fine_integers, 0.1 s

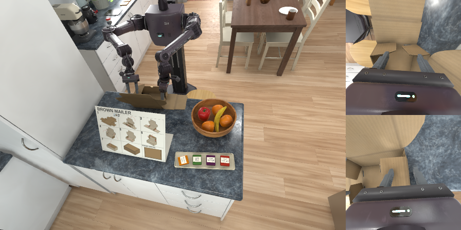R 674 -119 1007, 50 9 -86, 0 -99 -10, 54. L 659 105 988, 12 -17 -98, 99 2 11, 79. Base. Camera 1482 475 1885, -57 -23 -79, -22 97 -13
67431,-11888,100662,-29372,336,-7888,5423,65879,10521,98821,20620,20888,-611,7866,0,0,0

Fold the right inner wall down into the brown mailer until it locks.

67485,-11972,100325,-29450,289,-7837,5414,65410,10145,98014,20724,21036,-885,6135,3,-1,1
